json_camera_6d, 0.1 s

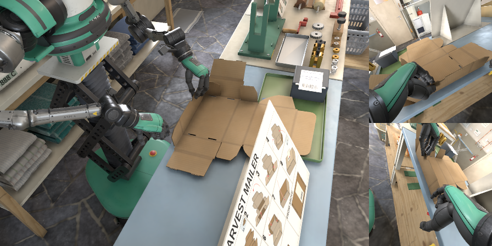R -99 49 981, 9 68 73, 93 -33 19, 49, tips 15 3 124, 15 90 125, 6 44 74, -10 40 66, -22 39 60. L 43 -105 1086, -1 89 45, -86 -24 45, 0, tips 16 -39 123, 21 -51 125, 4 -51 123, -12 -49 121, -28 -49 109. Base. Camera 784, -9 -68 -73
{"right": {"position": [-0.099, 0.049, 0.981], "rotation": [-0.367, -0.657, 0.658, 0.926, -0.325, 0.191], "gripper": 0.049, "thumb": [0.015, 0.003, 0.124], "index": [0.015, 0.090, 0.125], "middle": [0.006, 0.044, 0.074], "ring": [-0.010, 0.040, 0.066], "little": [-0.022, 0.039, 0.060]}, "left": {"position": [0.043, -0.105, 1.086], "rotation": [-0.507, 0.382, -0.773, -0.862, -0.239, 0.448], "gripper": 0.000, "thumb": [0.016, -0.039, 0.123], "index": [0.021, -0.051, 0.125], "middle": [0.004, -0.051, 0.123], "ring": [-0.012, -0.049, 0.121], "little": [-0.028, -0.049, 0.109]}, "base": [0.000, 0.000, 0.000]}

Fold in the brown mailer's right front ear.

{"right": {"position": [-0.084, 0.056, 0.972], "rotation": [-0.343, -0.671, 0.657, 0.936, -0.305, 0.177], "gripper": 0.049, "thumb": [0.015, 0.004, 0.124], "index": [0.015, 0.090, 0.125], "middle": [0.006, 0.044, 0.073], "ring": [-0.010, 0.040, 0.066], "little": [-0.021, 0.039, 0.060]}, "left": {"position": [0.044, -0.102, 1.090], "rotation": [-0.503, 0.387, -0.772, -0.864, -0.242, 0.442], "gripper": 0.000, "thumb": [0.018, -0.070, 0.107], "index": [0.019, -0.031, 0.115], "middle": [0.004, -0.045, 0.120], "ring": [-0.012, -0.043, 0.119], "little": [-0.028, -0.049, 0.109]}, "base": [0.000, 0.000, 0.000]}
